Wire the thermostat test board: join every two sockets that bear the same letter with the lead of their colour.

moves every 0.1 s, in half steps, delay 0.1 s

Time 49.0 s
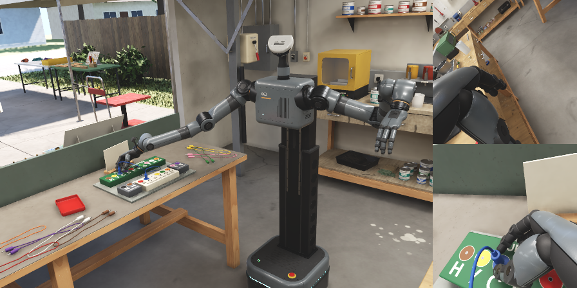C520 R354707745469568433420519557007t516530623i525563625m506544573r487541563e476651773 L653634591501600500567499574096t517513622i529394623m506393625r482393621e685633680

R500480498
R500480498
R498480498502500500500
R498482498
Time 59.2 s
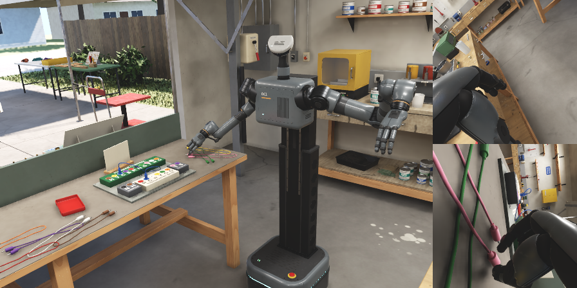C520 R445716829430572501477479405009t517529623i525565625m506544575r487540566e557644849 L654634591501600500567499574096t517513622i529394623m506393625r482393621e685633680

R500512500
R500512500
R500498500
Rt503499501
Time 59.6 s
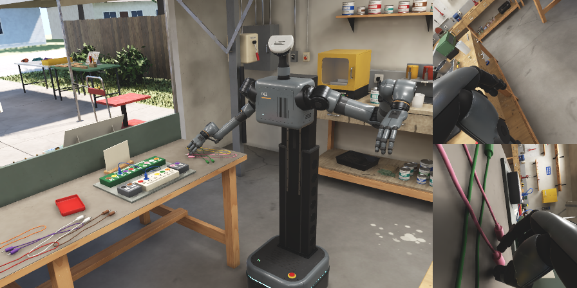C520 R445718829430571502477479405008t515529623i525565625m506544575r487540566e557645848 L654634591501600500567499574096t517513622i529394623m506393625r482393621e685633680

hold
hold
Rt500499500
hold
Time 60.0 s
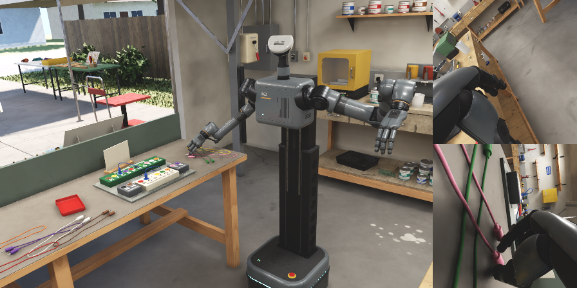C520 R445718828430572502477479405009t517529624i525565625m506544575r487540566e557645848 L653634591501600500567499574096t517513622i529394623m506393625r482393621e685633680

R500504500t500505500i499494500
R498510500t500505500
R500514500t501505500i500494500
R500514500t502505500i500494500
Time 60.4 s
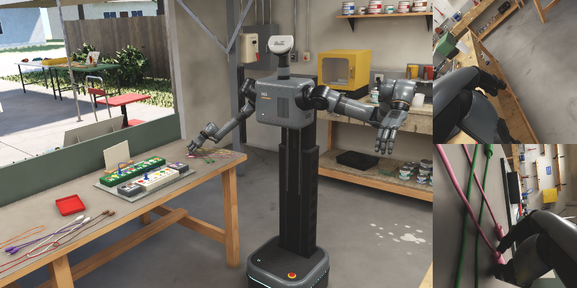C520 R445718828430572502477479405004t515531624i525561625m506544575r487540566e557645848 L654634591501600500567499574096t517513622i529394623m506393625r482393621e685633680

Rt502501500i500496500
Rt502507498i499492497m500500499r500500499
Rt503514495i499486493m500500497r500500497
Rt503519493i498481491
